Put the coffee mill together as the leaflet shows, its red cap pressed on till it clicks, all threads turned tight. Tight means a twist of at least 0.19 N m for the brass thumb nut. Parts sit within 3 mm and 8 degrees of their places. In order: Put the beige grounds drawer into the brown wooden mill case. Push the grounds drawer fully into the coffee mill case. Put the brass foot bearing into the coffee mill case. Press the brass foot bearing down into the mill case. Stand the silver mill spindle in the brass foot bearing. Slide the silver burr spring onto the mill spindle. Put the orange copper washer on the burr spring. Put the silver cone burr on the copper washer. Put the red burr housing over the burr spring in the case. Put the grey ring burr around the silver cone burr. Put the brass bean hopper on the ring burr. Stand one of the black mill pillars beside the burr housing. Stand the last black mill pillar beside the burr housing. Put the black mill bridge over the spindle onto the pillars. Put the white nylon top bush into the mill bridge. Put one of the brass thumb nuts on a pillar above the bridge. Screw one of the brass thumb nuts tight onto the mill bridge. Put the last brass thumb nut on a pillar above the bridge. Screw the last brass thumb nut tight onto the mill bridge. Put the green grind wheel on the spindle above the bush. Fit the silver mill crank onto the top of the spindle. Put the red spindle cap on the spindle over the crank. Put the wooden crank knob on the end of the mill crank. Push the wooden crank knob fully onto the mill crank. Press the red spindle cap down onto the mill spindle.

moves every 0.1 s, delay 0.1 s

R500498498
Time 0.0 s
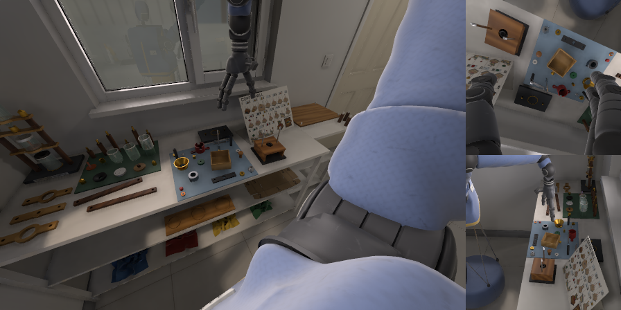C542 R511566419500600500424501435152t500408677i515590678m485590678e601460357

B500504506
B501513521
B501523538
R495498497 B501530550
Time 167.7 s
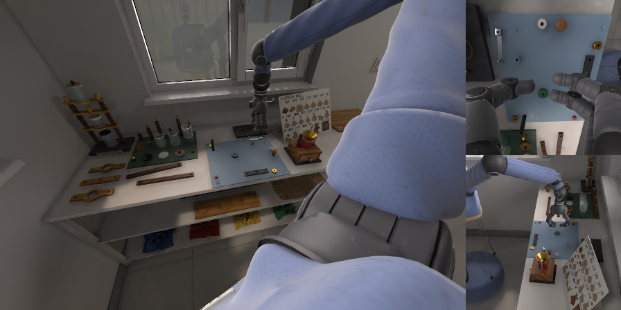C542 R532614432501600497516497401024t500476659i515523660m485522660e602475370

R448510505502500501500
R449510504
R450509504
R449509504
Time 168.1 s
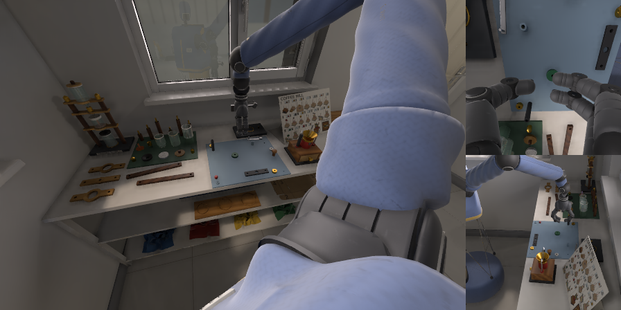C542 R510619435501600498516498401024t500476659i515523660m485522660e583476379

R449510504e464516522
R450510504501500501500e469522523
R453509505e471524522
R456508504e473525520
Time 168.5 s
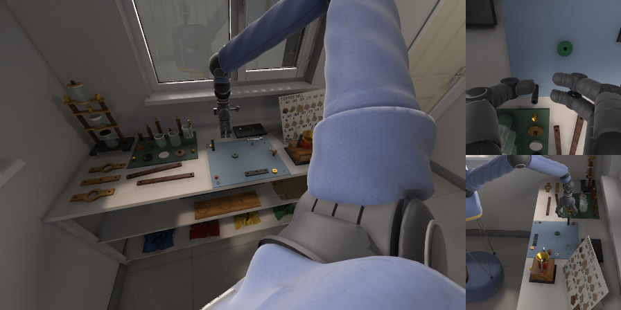C542 R488624437501600499516499401024t500476659i515523660m485522660e567483388

R466508503e478520515
R478509501501500501500
R490506500
hold
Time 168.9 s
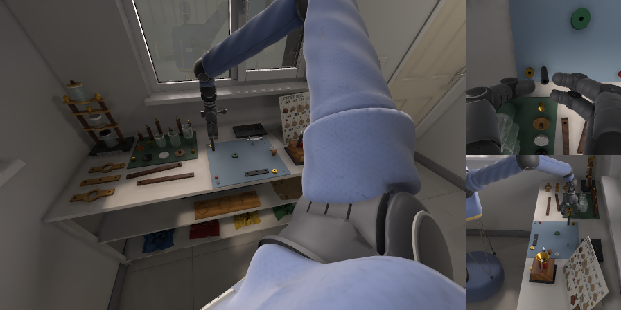C542 R475629438501600499517499401024t500476659i515523660m485522660e560488392

hold
hold
hold
R499508498
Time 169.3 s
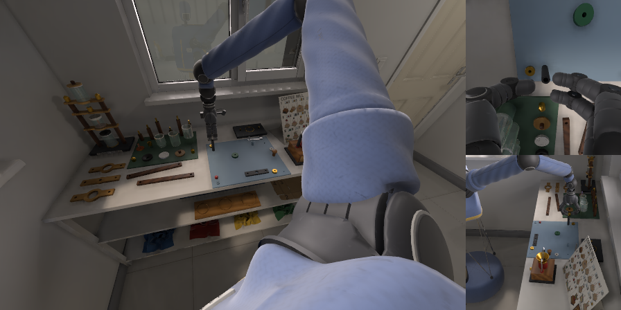C542 R475629439500600500516500401024t500476659i515523660m485522660e560488392

R499517498
R499521498
R500519498
R500513498
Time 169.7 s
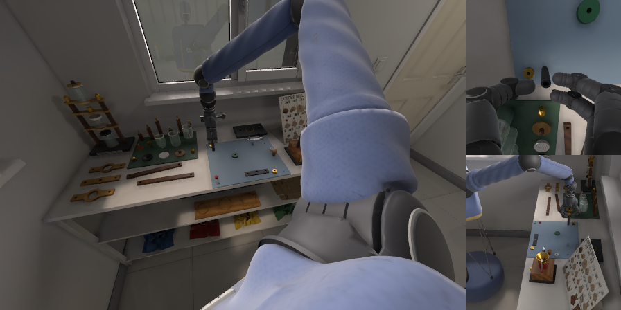C542 R475637438500600499516499401024t500476659i515523660m485522660e558492394

R500508499
R500503499
hold
hold
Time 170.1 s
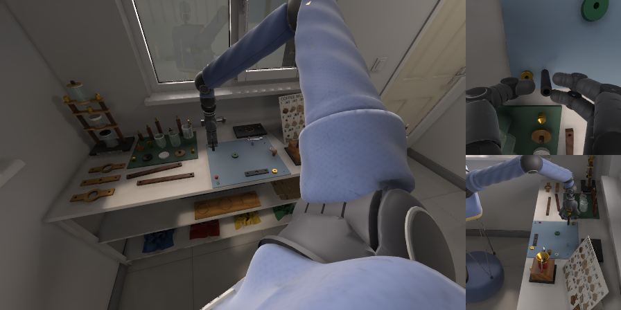C542 R475640438500600500517500401024t500476659i515523660m485522660e557494395

Rt500504500i500495500m500496500
Rt500505500m500495500
Rt500505500i500495500m500495500
Rt500504500i500495500m500495500
Rt500503500i500495500m500495500
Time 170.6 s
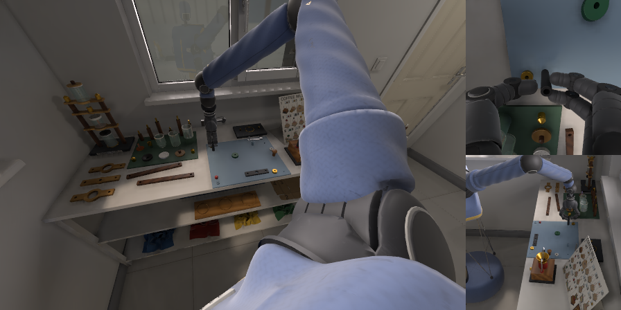C542 R475640438500600500517500401014t500481659i515518660m485517660e557494395

Rt500503500i500495500m500495500
Rt500504500i500495500m500495500
Rt500504500i500494500m500495500
Rt500499499i500494499m500495500
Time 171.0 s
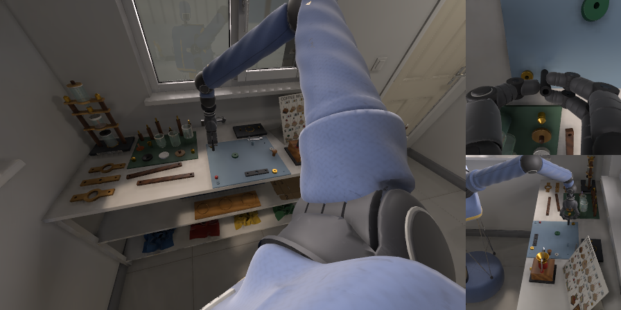C542 R475640438500600500517500401005t500485659i515512661m485512660e557494395

Rt500501499i500499499m500499499
Rt500503497i500499498m500498498
Rt500506497i500498498m500497498
Ri500497498m500497498
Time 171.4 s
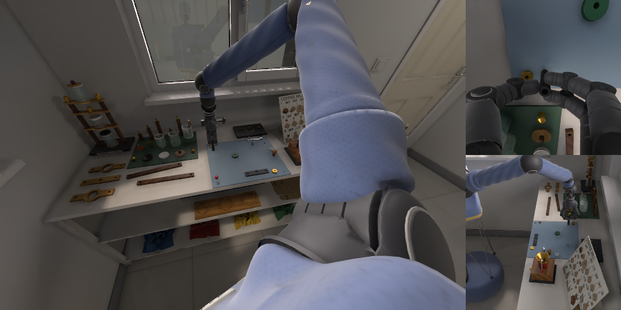C542 R475640438500600500517500401004t500484659i515510660m485511660e557494395

Rt500505498i500496498m500496498
Rt500505498
hold
hold
R500488498
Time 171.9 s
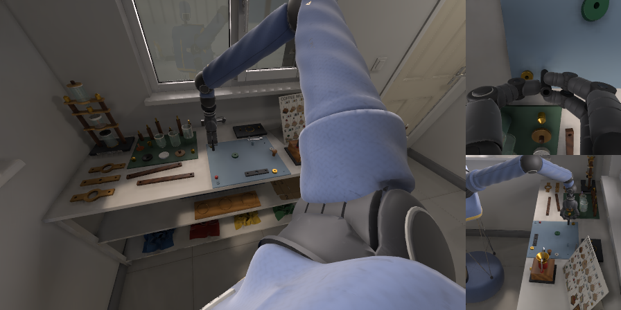C542 R475640438500600500517500401002t500486658i515510660m485511660e557494395

R503478498
R516471498
R531469497
R543472496
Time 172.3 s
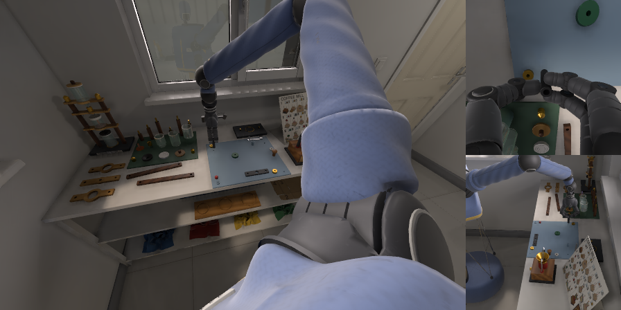C542 R478633438500600500517500401002t500486658i515510660m485511660e562489393

R549478496500500500500e548497488
R550480496e549501487
R551480495
R552479495
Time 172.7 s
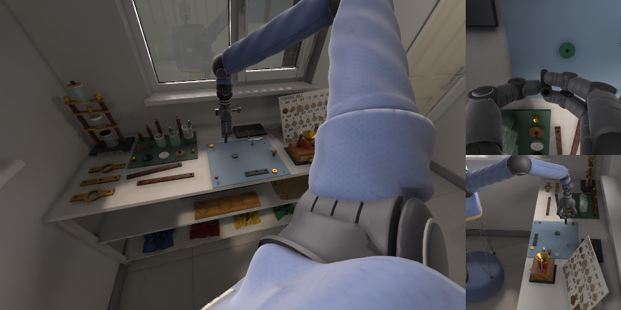C542 R500622437499600500516500401002t500486658i515510660m485511660e588486384

R551479496
R550480496
R551480496
R550480496
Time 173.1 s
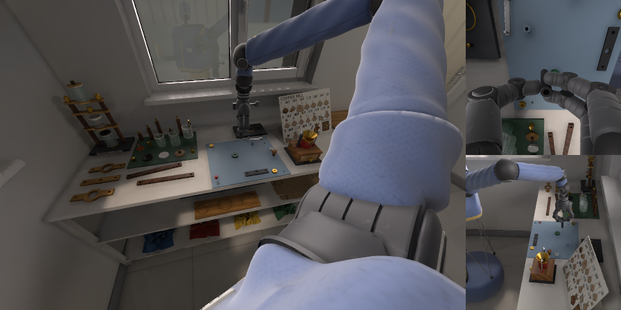C542 R519615436499600500516500401002t500486658i515510660m485511660e604486377

R550480496
R548480496
R547481496e529500477
R548481496e516479471
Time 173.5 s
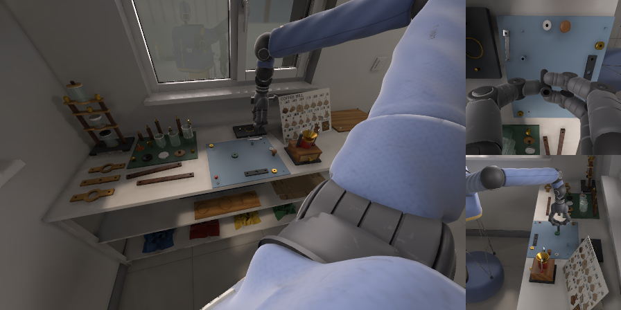C542 R543606434498600500516500401002t500486658i515510660m485511660e625489364

R550479496e506464466
R551477496e510471467
R552478496e516486471
R553480497e517492473
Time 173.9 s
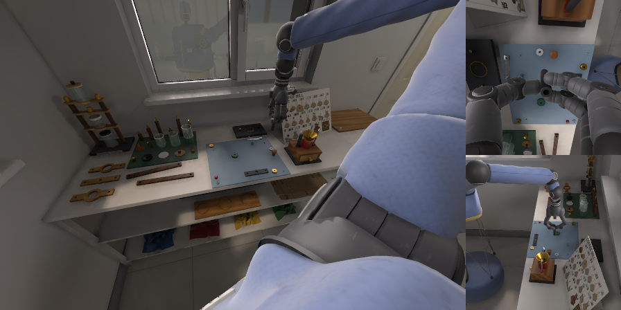C542 R565598433499600500516500401002t500486658i515510660m485511660e632478348

R552480497
R551479497
R551478496
R551479495
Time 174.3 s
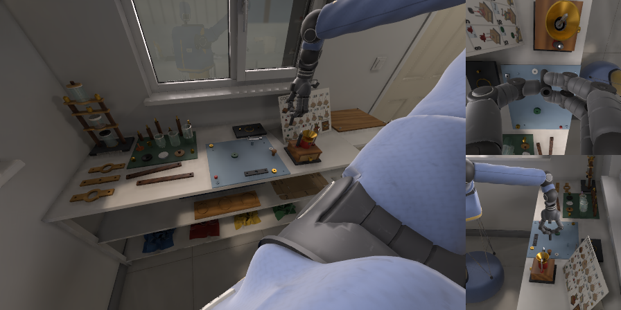C542 R587590432499600500516500401002t500486658i515510660m485511660e638473335

R552479496
R552484496
R552491496
R542507497
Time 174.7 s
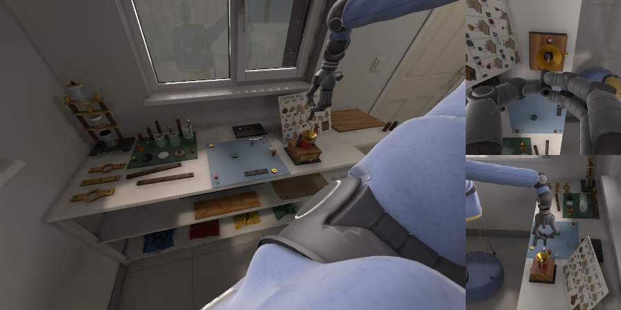C542 R610583430499600500516500401002t500486658i515510660m485511660e641470326

R530524497
R517529498
R506523499
R500512498
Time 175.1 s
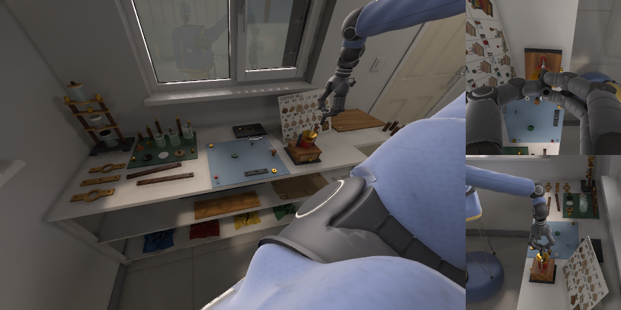C542 R621592430499600499516499401002t500486658i515510660m485511660e645474326

hold
R499498498500500500500
hold
hold
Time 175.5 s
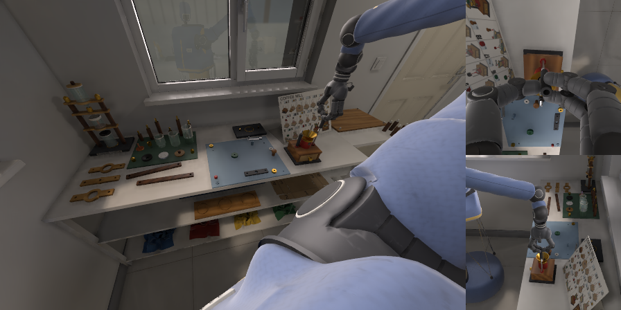C542 R621595430499600499516499401002t500486658i515510660m485511660e645475327

R500500499499500500500
R500501500
R499502500499500500500
R499502499
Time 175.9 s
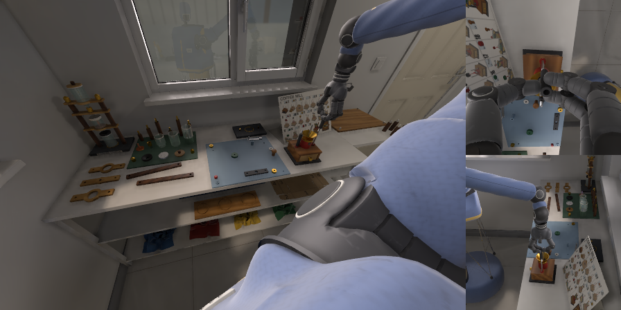C542 R621596430499600498516498401002t500486658i515510660m485511660e644475328

R500503498
R500503498
R500503498
R499502499
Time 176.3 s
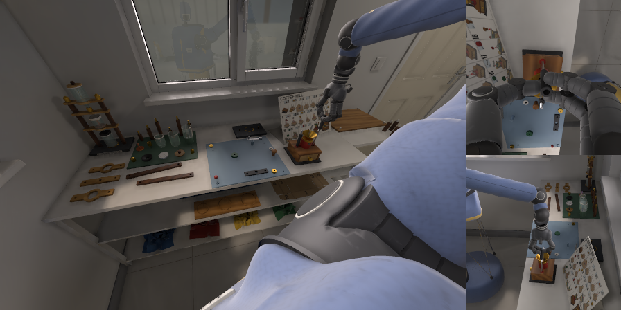C542 R621598430499600497516498401002t500486658i515510660m485511660e645476329

R499501499
hold
hold
R500498498
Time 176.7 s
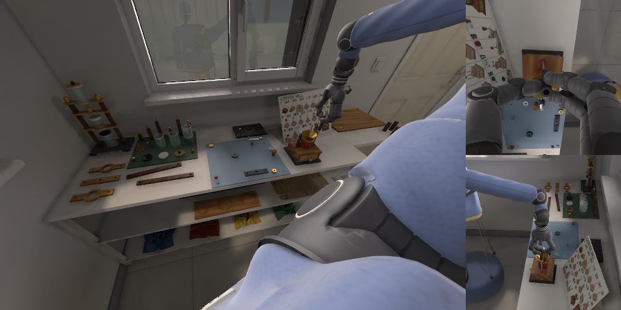C542 R621599430499600497516498401002t500486658i515510660m485511660e645477329

hold
R500500499
R500508499
R499517498
R500524499
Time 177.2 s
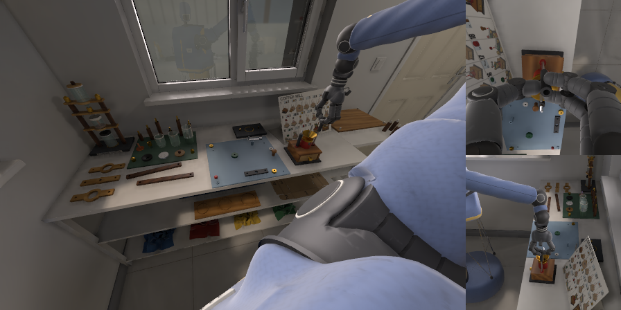C542 R621603430499600497516498401002t500486658i515510660m485511660e646479330

R500526499
R500525498
R500521498
R499514498
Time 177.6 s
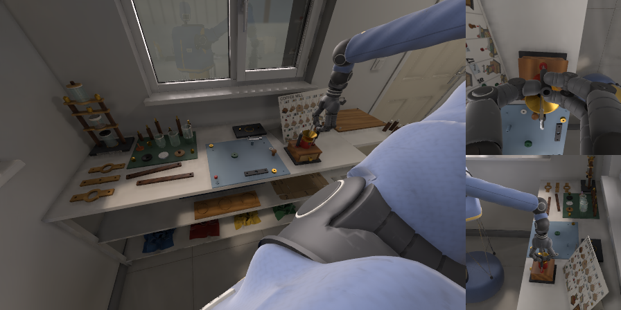C542 R621614430499600497516497401002t500486658i515510660m485511660e648484333

R499508498500500500500
hold
hold
hold
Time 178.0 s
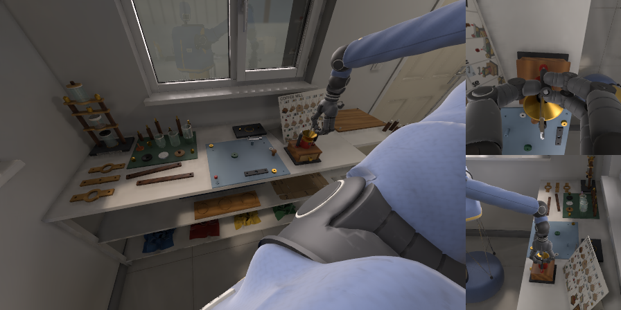C542 R621617430499600497516497401002t500486658i515509660m485510660e648486334

Ri500497498
Rt500498499i500504499m500503499
Rt500489500i500514500m500513500
Rt500484500i500516500m500516500
Rt500486501i500517501m500516501
